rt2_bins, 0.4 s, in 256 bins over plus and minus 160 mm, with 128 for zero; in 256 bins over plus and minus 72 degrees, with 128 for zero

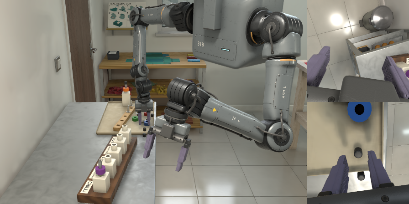R 117 -462 906, 0 0 -100, -86 51 0, 35. L 490 220 1142, 33 1 -94, 50 -85 17, 94. Camera 967 874 1640, -52 -77 -36, -82 57 -1

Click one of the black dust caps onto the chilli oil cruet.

0 127 128 124 128 128 129 159 128 128 128 128 128 128 0
